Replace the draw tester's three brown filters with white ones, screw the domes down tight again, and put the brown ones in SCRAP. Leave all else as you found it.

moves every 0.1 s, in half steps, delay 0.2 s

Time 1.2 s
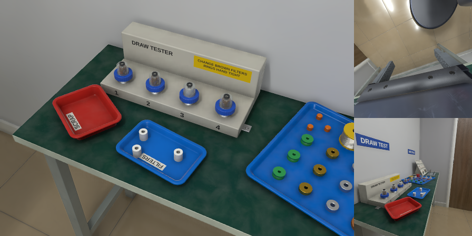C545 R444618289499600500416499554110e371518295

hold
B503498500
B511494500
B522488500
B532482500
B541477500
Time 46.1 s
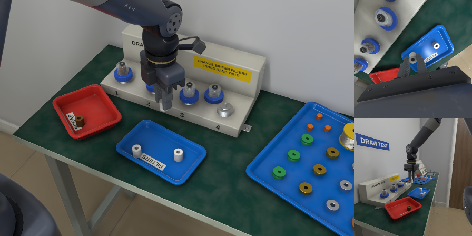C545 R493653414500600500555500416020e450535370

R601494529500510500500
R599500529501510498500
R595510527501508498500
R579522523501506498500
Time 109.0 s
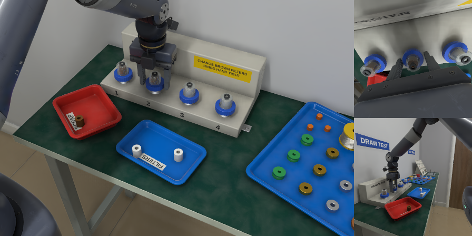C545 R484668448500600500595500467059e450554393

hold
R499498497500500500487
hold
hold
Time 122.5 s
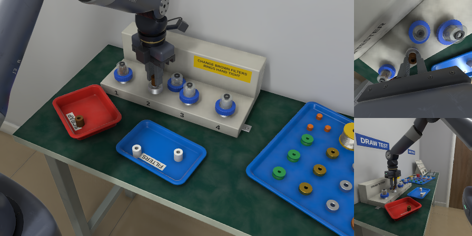C545 R484665448500600500572500430020e450552392

R501488498500500500497
R501476498
R501466498
R493456495
R477450488500498500500
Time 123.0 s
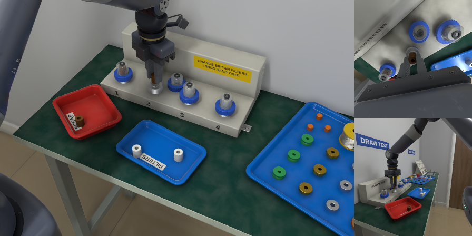C545 R484662448500600500572500430019e449551391

R453456478500494500500
R425476466500488500500
R410494460500486500500
R405502458500486500500
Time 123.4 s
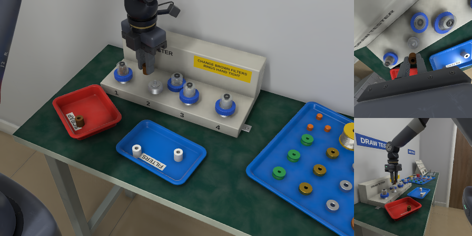C545 R477653444500600500574500433019e445544386

R407510459500484500500
R407518459500482500500
R412532461499484502500
R418546463499484502500
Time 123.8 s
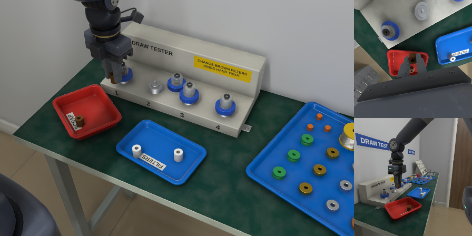C545 R457654436501600500581500442019e434535381

R436558471500486500500
R462566482502492501500
R482564490501496503500
R493552495
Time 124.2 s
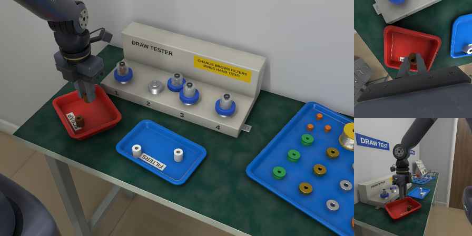C545 R441665429501600500587499451019e428535383

R499536497
R501524498
R503516499
R503508499
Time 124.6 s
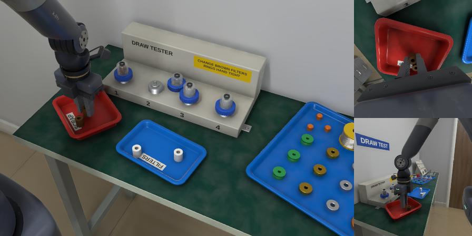C545 R439676428499600500588501452019e429541390

R501504498
hold
hold
R501498498
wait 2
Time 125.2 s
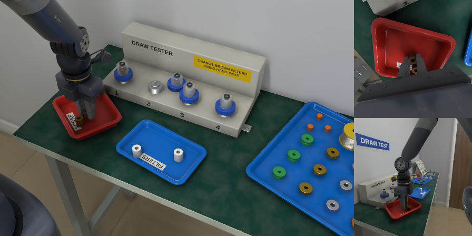C545 R440677428500600500588501452019e429543392

hold
R501500498500500500516
hold
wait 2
R498492499
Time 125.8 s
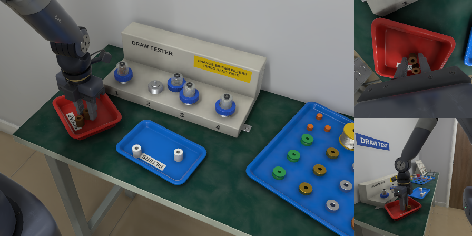C545 R440677428499600500588500452035e430543392

R498480499
R505462493500502500500
R516444483500504500500
R533442468500512500500
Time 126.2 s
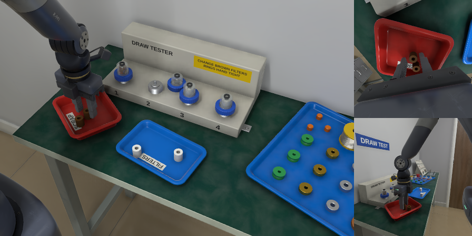C545 R439676428500600500588500452035e429541391

R558464444500522500500
R579486425500530500500
R587496417500532500500
R587500417500534500500
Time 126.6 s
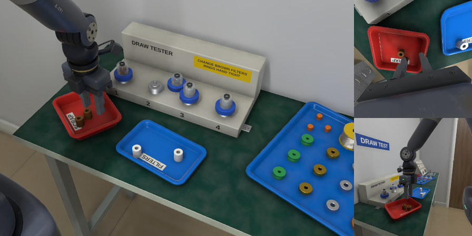C545 R449665419500600500581501442035e431534381

R586504419498536499500
R578510429498532499500
R557520446499524497500
R536522465499514497500
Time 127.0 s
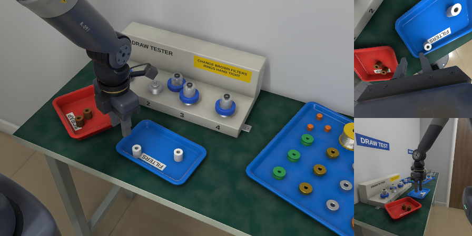C545 R468665402499600500564501423035e442532371

R515512485500506500500
R504504495500502500500
R500500500
hold
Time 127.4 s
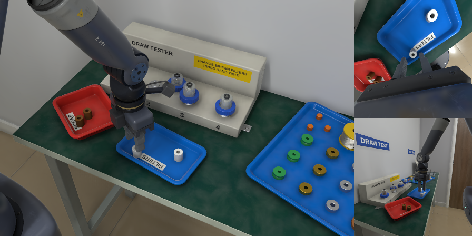C545 R474669396499600500556501417035e449534369

hold
hold
R500500500
R502500501
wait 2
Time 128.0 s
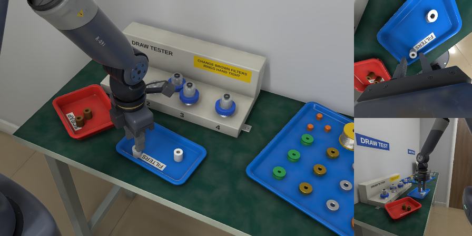C545 R474669396500600500556500417035e449534370

R499508497
R500520496
R500528496
R501528498
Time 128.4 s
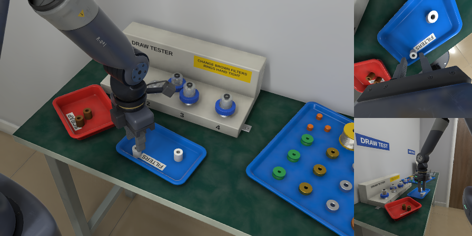C545 R474670396500600500556500417035e450535370

R500522500
R500514500
R499508497
R499502497
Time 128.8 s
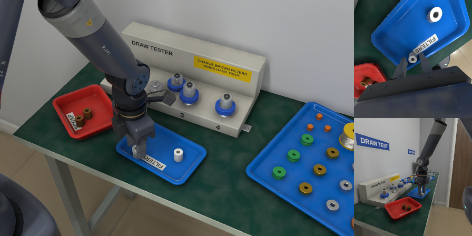C545 R474676396500600500556500417035e453538373

hold
hold
R498500499500500500482
hold
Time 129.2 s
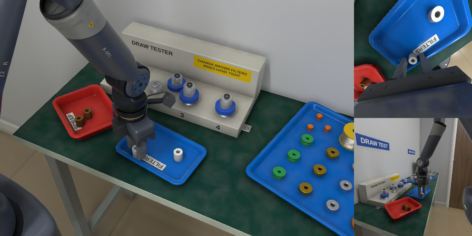C545 R474677396500600500556500417035e453539374

hold
hold
R500500500
hold
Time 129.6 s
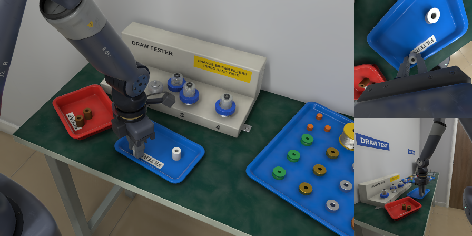C545 R474676396500600500556500417021e453539374

R500496500502500501496
R500484500
R500468500
R501450503
R503434514500498500500
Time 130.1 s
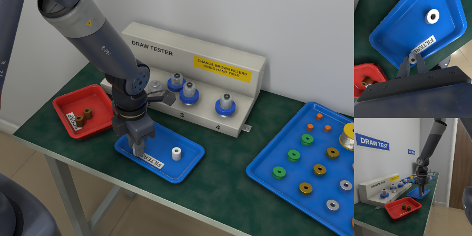C545 R474675396500600500556501417020e453538373

R507424535500494500500
R509426556498490499500
R514438575500490500500
R517456588500488500500
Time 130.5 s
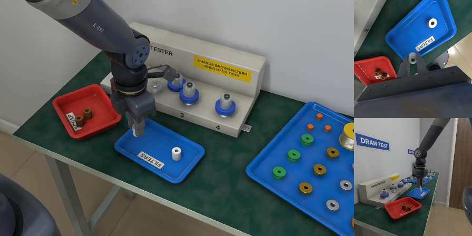C545 R475660402500600500559500419020e445531367

R519474595500488500500
R519484599500488500500
R521492600502490501500
R521498600502490501500
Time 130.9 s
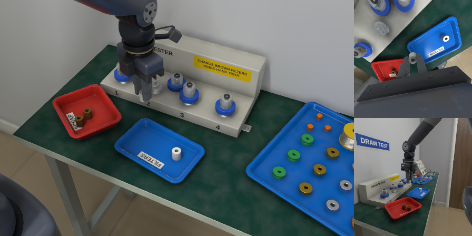C545 R479651421500600499565500424020e443532372

R519508595503492499500
R515520582503494499500
R511532552500496500500
R504534521500498500500
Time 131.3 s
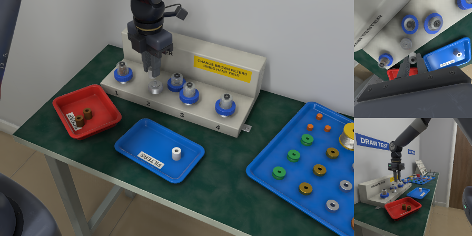C545 R484652443500600500570500429020e446542384

R503520503
hold
hold
R499498497
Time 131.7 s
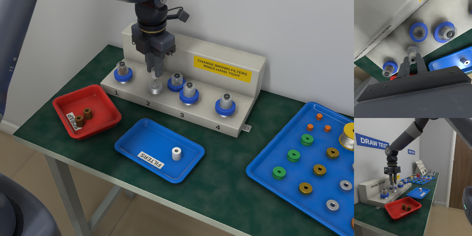C545 R485658448500600500571500430020e449549390

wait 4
R499502497
R499506497
R498512499
R498514499
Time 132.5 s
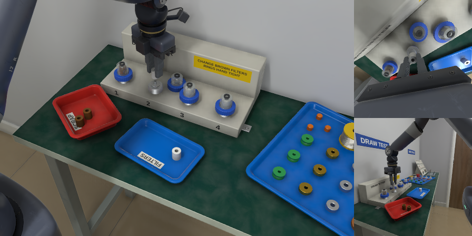C545 R484659448500600500571500430020e449549390

R499516497
R499516497
R501516498
R501520498
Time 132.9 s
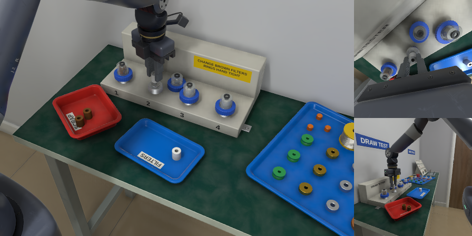C545 R484662448500600500571500430020e449551391

R501522498
R501522498
R501522498
hold
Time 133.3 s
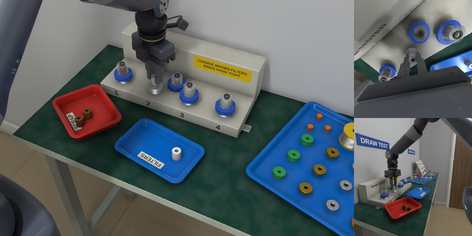C545 R484664448500600500571500430020e450552392

R501512498
R501506498
R501504498
hold
hold
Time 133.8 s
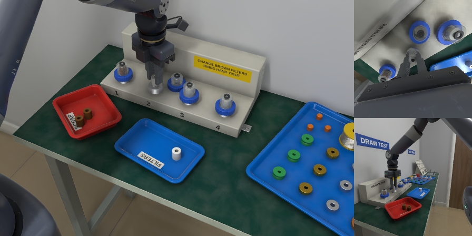C545 R484664448500600500571500430020e450552392

R501500498500500500500
hold
hold
hold
R501498498
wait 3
R501498498500500500524
hold
hold
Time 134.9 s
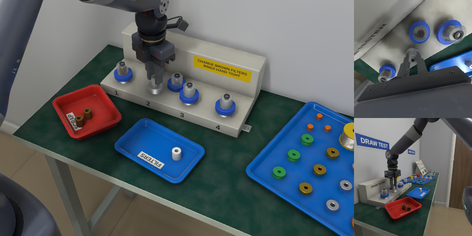C545 R484664448500600500571500430020e450552392

hold
hold
hold
R499496497
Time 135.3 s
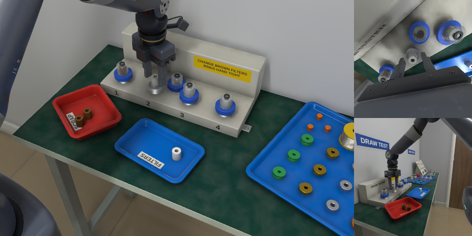C545 R484664448500600500571500430044e450552392

R499484497
R503472499
R514464502
R531466504500504500500
R553478509500508500500
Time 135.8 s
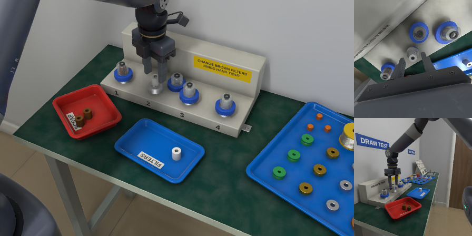C545 R485660448500600500571500430044e449550391

R564492512500510500500
R552506511500508500500
R530512506
R513508501
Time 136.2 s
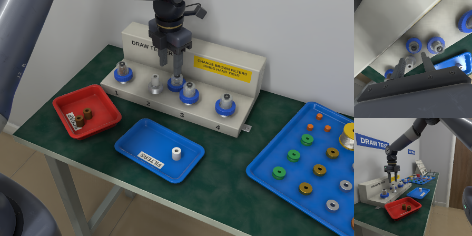C545 R496657450500600500567500426044e454554390

hold
hold
R501500498
R501510498
R500522500
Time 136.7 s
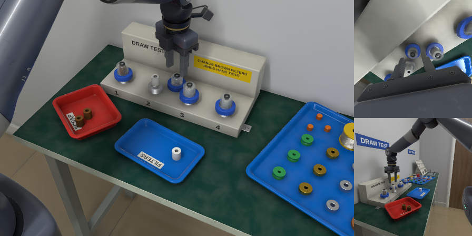C545 R499658451500600500567500426044e456557392

R498532499
R499534497
R501528498
R501518498
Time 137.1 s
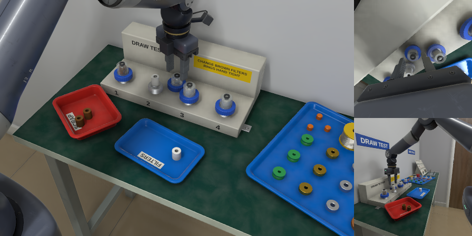C545 R499662451500600500567500426044e457559393

hold
R499500497
hold
hold
